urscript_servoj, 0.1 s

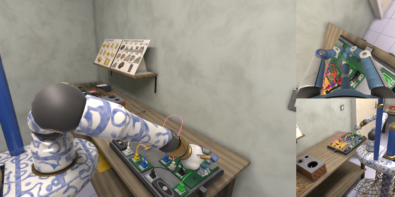R joints 95 59 63 114 57 -14 64, 528 -350 127, 74 -15 -66, -65 12 -75, 4, tips 0 -14 146, 8 4 146, -7 4 146. Torso joints 563. Base. Camera 17 -637 588, 57 75 -33, 80 -60 2
servoj([1.6654, 1.0345, 1.1074, 1.9854, 0.9967, -0.2462, 1.1141])
rq_move(248)
set_thumb([0.000, -0.014, 0.146])
set_index([0.008, 0.004, 0.146])
set_middle([-0.007, 0.004, 0.146])
set_torso([0.563])
set_base([0.000, 0.000, 0.0000])

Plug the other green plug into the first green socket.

rq_move(242)
set_thumb([0.000, -0.024, 0.147])
set_index([0.006, 0.003, 0.145])
set_middle([-0.006, 0.003, 0.145])
set_base([0.000, 0.000, 0.0001])
